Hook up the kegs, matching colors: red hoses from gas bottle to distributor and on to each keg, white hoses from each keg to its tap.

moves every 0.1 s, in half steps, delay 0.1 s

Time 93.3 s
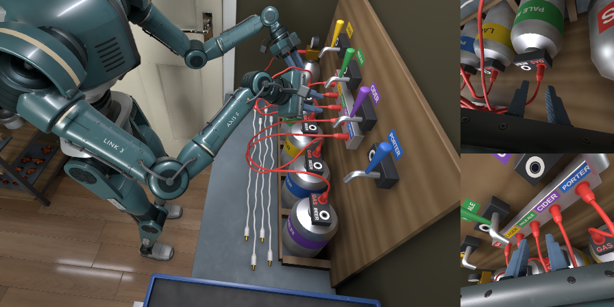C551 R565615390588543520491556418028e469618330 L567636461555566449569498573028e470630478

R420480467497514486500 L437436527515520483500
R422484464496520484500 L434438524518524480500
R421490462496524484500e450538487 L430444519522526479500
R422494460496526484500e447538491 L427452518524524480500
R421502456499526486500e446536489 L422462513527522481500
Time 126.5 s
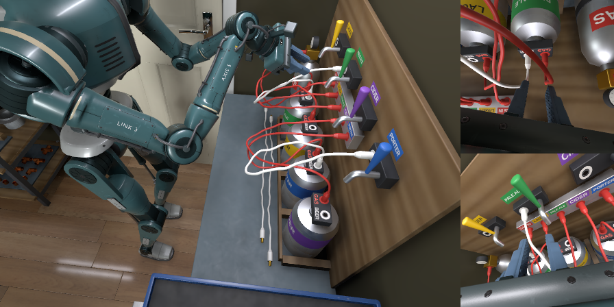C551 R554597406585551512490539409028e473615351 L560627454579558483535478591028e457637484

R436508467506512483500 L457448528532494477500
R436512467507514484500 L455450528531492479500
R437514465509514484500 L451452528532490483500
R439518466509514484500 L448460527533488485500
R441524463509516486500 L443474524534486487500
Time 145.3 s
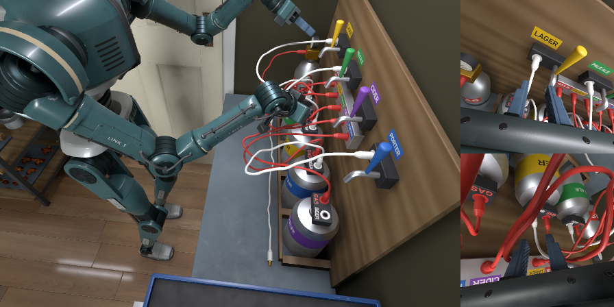C551 R558629394561565545434510575028e462629353 L566597454582555485498477403028e477616495

R431412471479474478500 L408506491503478490500e465534505
R424420472476476477500 L409516493503478492500e464534501
R419430469474478478500 L412526494503476492500e463534497
R412450466471480481500 L416536494503476490500e458536497
R407472465467484483500 L421546496503476490500e452538499
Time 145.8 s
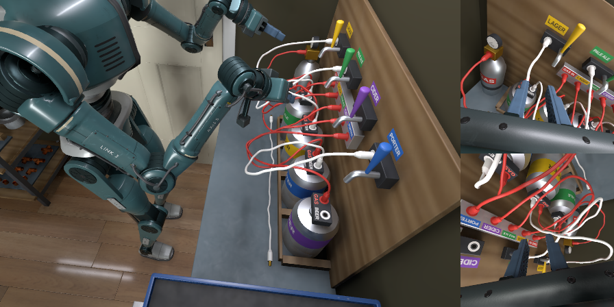C551 R539608386565562545426538555028e459630341 L542600452588548504516480403028e467625496

R405506466464486486500 L429556500503476490500e444538500
R409536465464488490500 L435564504503476490500e438536501
R419566467464490495500 L442572505503478492500e434534502
R430584469461492498500 L449578507502478493500
R442598471460494501500 L459582510502476493500
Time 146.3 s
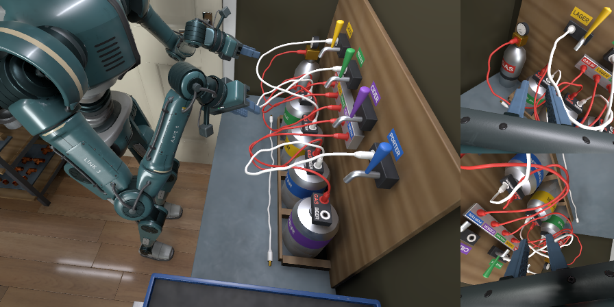C551 R516615377567568531426559532028e448635327 L525616452588540524534480408028e452634497

R450604470461496505500 L466586511501476491500
R456608470462496508500 L472586511499476492500
R464610469463496510500 L477588513500476494500
R472612466462498513500 L484592515500476496500
R479610463462498513500e467502487 L492592514499476496500
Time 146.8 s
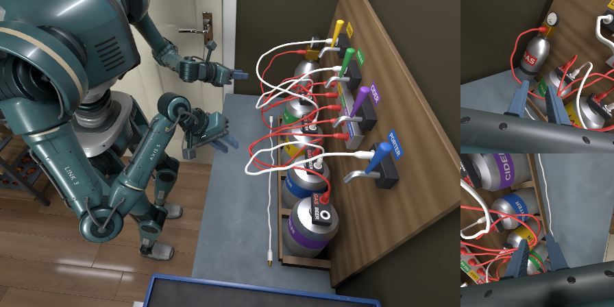C551 R504643369562578507421561507028e431637315 L516639455583534543552477418028e437640496

R487608460463498515500 L501592513497474499500
R496608457463498516500 L508592514497474499500
R508604450464498518500 L517592515497476503500
R517600444464496518500 L525592514495478508500
R528592440466496518500 L537586511492482512500
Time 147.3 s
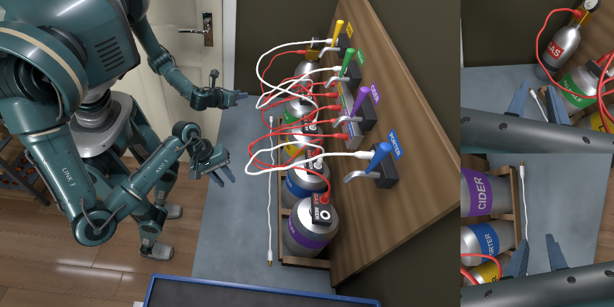C551 R503671357550584480413548486028e426637313 L518664459572535560569476432028e433644487

R540582437467496519500 L544582509493484516500
R553572432468496521500 L552578507493488520500
R560564429468496521500 L559574509494490524500
R568552426468496521500 L566566509495494526500
R571540429468494521500 L569558505497496525500
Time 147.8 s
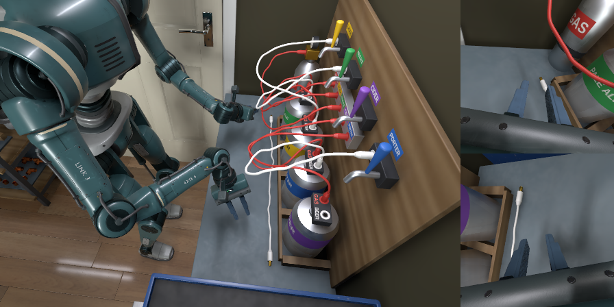C551 R516692340535582456407525472028e437636316 L531685462556549567581485443028e443645475

R570530436469494521500 L569550505496498523500
R562522444473496519500 L564542505497500520500
R545512457481496516500 L549530504498500516500
R530504471487496511500 L531518503498500511500
R512502487 L513508501
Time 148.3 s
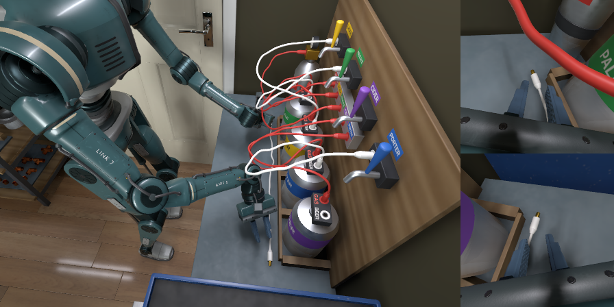C551 R531698325524575439407500464028e454630327 L547696463545560566583499444028e460638464

hold
hold
R500500500 L500500500
R500502500 L500502500
R500510500e501510502 L500508500e503508501
R500518500e500520500 L499518498e503520501
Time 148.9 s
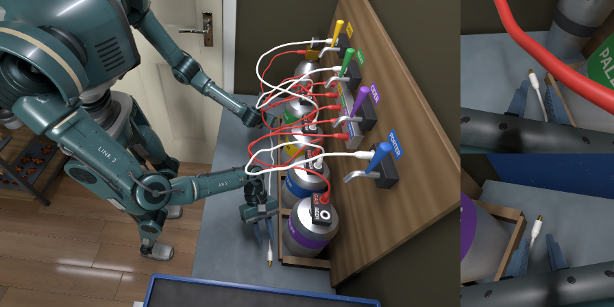C551 R532698324523575438407499464028e456629329 L548697463545561566583500444028e463637462

R500522500e500524500 L500522500e501524502
R500512500e500514500 L500514500e500516500
R500504500e500504500 Le500504500
hold
hold
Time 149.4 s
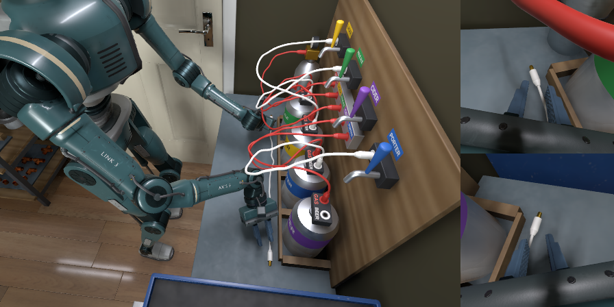C551 R532702324523575438407499464028e456633329 L548700463545561566583500444028e463640462

hold
R505500485 L508504514
R509502469499500498500 L517510526
R514508454 L522518534
R515516451499502498500 L522524534502500499500
R512522465 L515528526
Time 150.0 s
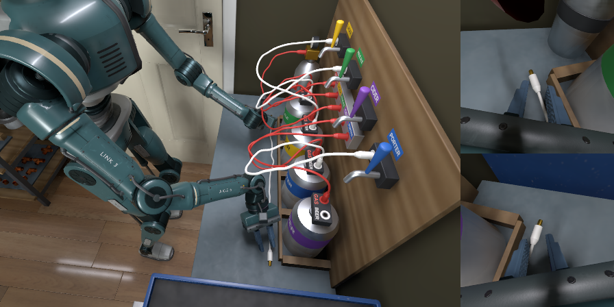C551 R534703319524574438407500464028e457632328 L551703467545561566583500444028e465639463

R507526484 L506528510
R500522496 L501522502
R500516500 L502514499
hold
hold
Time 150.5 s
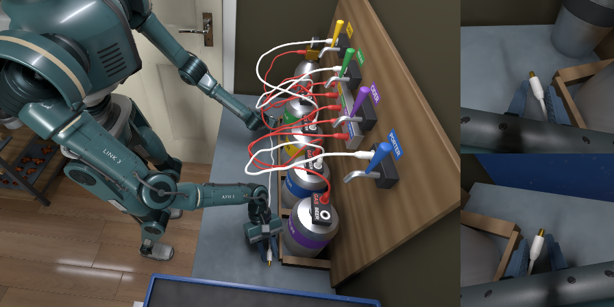C551 R536708314524574437406500465028e459631331 L552709471545560566583500444028e469635459

hold
R500506500500500500472
L501504497
hold
hold
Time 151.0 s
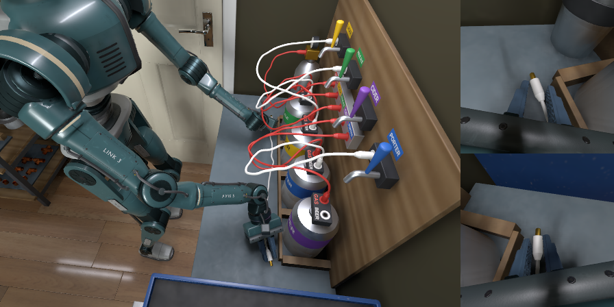C551 R536708314524574437406500465016e459631331 L552709471545560567583500444028e470635458

hold
hold
L502504499498500501471
hold
hold
L500504500
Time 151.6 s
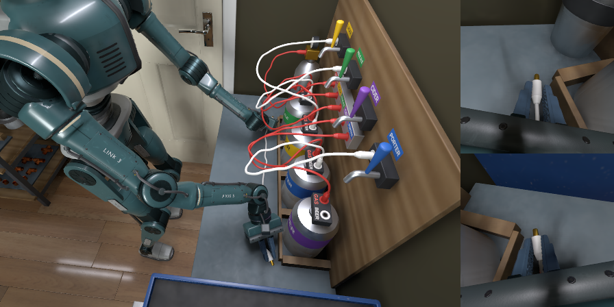C551 R536708314524574437406500465014e459631331 L552709470545560567583500444015e470635458

hold
hold
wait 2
R496498500 L496496500
R490488502 L487486499
R475468501 L468472502
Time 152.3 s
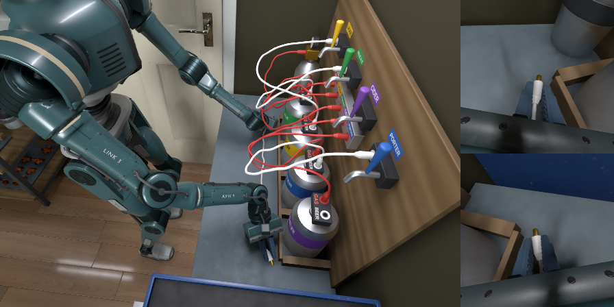C551 R536708314524574437406500465014e459632331 L552709470545560566583500444014e469636459

R459454505 L446464500
R441450508502500499500 L421464495
R429454511506502498500 L404468486502502499500
R419460512510508494500 L399474473501504497500
R413466515516514492500 L402476457499508496500
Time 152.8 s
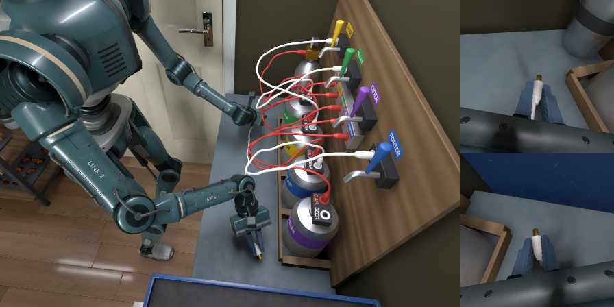C551 R524697316525575438406502465014e447634316 L536700469545560566582500443014e451646473

R412468517523516487500 L416474438497514493500
R417466518526518483500 L432466424496518489500
R431454516528520483500 L451452412495520487500
R452442514530520484500 L466440408492522486500
R478428509530520484500 L477428413493522488500
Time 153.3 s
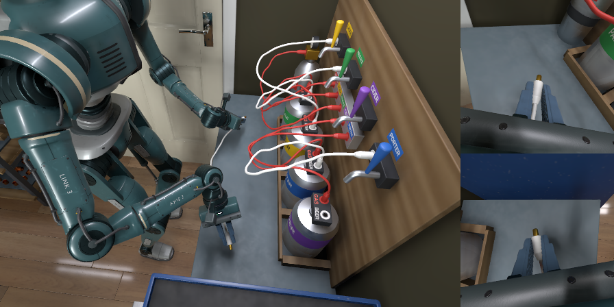C551 R503687320527582450404520480014e428633302 L516691452558558557574492433014e435650477

R499418503530520484500 L483420419495524487500
R516412498530520484500 L487414423495524487500
R524410495530518484500 L491408428495524487500
R529410493530516484500 L493402434495522487500
R531412492530516484500 L496400435495522487500
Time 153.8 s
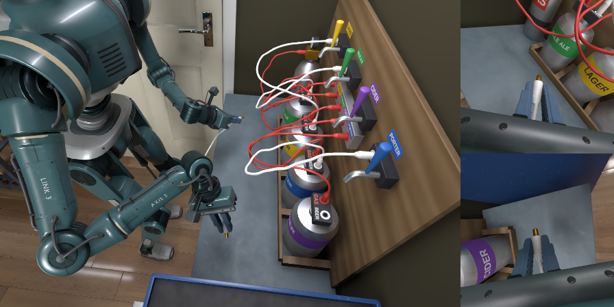C551 R502665320533589469407536504014e423628295 L512669431575553539556479420014e434651474

R535412491530518484500 L499398438495524487500
R536414488533518485500 L502398439496524489500
R540416487534516487500 L506398440496524489500
R544418485532516488500 L511398440496526489500
R550422485532516488500 L519400439498526490500
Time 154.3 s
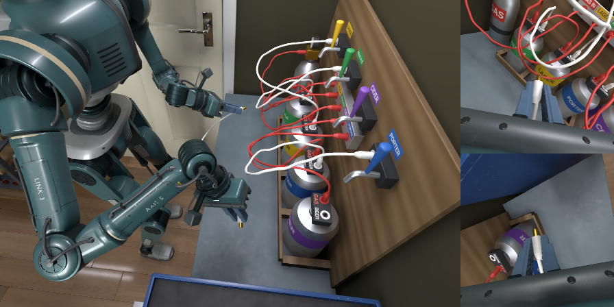C551 R511642318543590490415544530014e427624293 L512642414587545519535471411014e441650467

R557426480532518489500 L527402438498526490500
R564436477532516489500 L539410435497526493500
R573446478532516489500 L549416434496526495500
R580462479533518491500 L562426433497526497500
R586480484534518493500 L573438435497528499500
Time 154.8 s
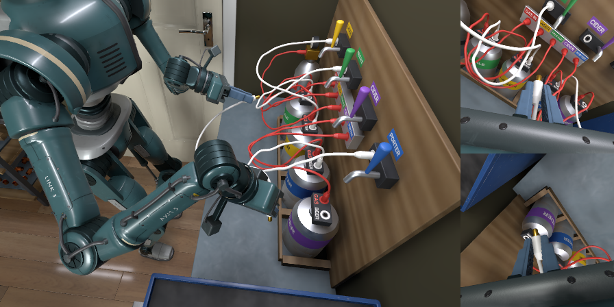C551 R527624312551585509425539554014e439621295 L520617397592539497511466406014e456644455

R588502494534518493500 L584452439499526503500
R584520506532518494500 L591464443499524509500
R577538517532520494500 L598476449498522516500
R572552525533520496500 L604486457497518520500
R563560535531520497500 L605494467497512520500e550438468
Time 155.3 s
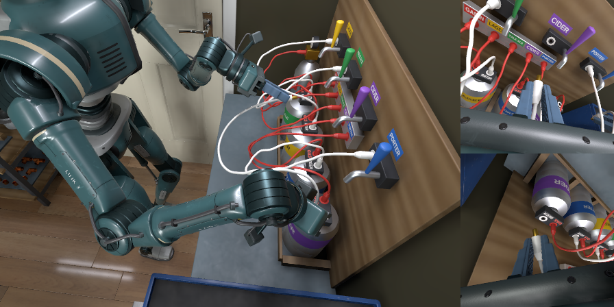C551 R549625312558577526438522575014e452620304 L543605381587544476492465407014e472631446

R556562540529518497500 L605498476497508519500e544438470
R546560540525516497500 L593502485497506514500e537442479
R538550537521514498500 L579504493497504510500e529450486
R526536528 L556504495
R516522519504504500500 L534504500
